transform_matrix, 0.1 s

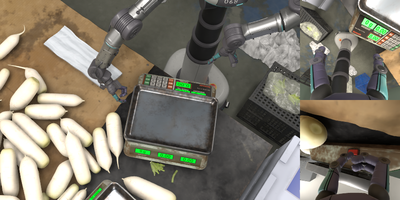R 307 -410 57, 54 50 -67, -80 54 -25, 0, tips 0 1 95, 8 8 72, -8 8 72. L 273 -41 238, 0 0 -100, 0 -100 0, 83, tips 0 50 96, 8 -49 97, -8 -49 97. Camera 883 -440 1463, -37 9 -92, 14 99 4
right matrix: -0.239 -0.805 0.543 0.307 -0.673 0.541 0.504 -0.410 -0.699 -0.245 -0.671 0.057; gripper: 0.000; thumb: 0.000 0.001 0.095; index: 0.008 0.008 0.072; middle: -0.008 0.008 0.072
left matrix: 1.000 -0.001 0.000 0.273 -0.001 -1.000 0.001 -0.041 0.000 -0.001 -1.000 0.238; gripper: 0.083; thumb: 0.000 0.050 0.096; index: 0.008 -0.049 0.097; middle: -0.008 -0.049 0.097

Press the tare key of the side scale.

right matrix: -0.239 -0.805 0.543 0.303 -0.674 0.540 0.504 -0.411 -0.699 -0.245 -0.671 0.061; index: 0.008 0.008 0.071; middle: -0.008 0.008 0.071
left matrix: 1.000 0.000 0.000 0.273 0.000 -1.000 0.000 -0.040 0.000 0.000 -1.000 0.238
